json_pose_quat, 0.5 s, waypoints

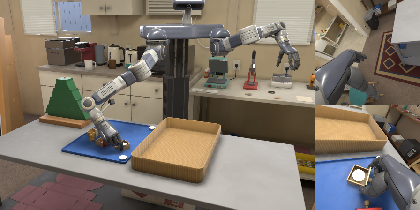R 438 -525 29, -10 36 -93, 96 28 0, 31, tips 15 14 124, 16 77 125, 7 44 68, -10 40 60, -21 40 54. L 366 472 336, 0 0 -100, -100 0 0, 96, tips 15 12 123, 21 -106 124, 4 -106 125, -13 -107 122, -28 -104 102. Base. Camera 1631 -737 629, -90 31 -32, 32 95 0
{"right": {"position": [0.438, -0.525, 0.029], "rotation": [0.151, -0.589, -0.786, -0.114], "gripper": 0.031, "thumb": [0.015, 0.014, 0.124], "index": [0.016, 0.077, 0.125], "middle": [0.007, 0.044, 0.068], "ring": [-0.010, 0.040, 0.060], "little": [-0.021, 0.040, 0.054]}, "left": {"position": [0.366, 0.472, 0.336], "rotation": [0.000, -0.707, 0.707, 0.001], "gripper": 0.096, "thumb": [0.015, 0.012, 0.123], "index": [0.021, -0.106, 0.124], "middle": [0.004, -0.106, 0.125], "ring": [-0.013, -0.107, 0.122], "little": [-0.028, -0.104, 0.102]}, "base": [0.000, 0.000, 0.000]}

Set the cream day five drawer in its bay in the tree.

{"right": {"position": [0.402, -0.530, 0.086], "rotation": [0.150, -0.636, -0.745, -0.129], "gripper": 0.016, "thumb": [0.018, 0.050, 0.115], "index": [0.019, 0.043, 0.115], "middle": [0.007, 0.044, 0.063], "ring": [-0.010, 0.041, 0.057], "little": [-0.021, 0.041, 0.051]}}
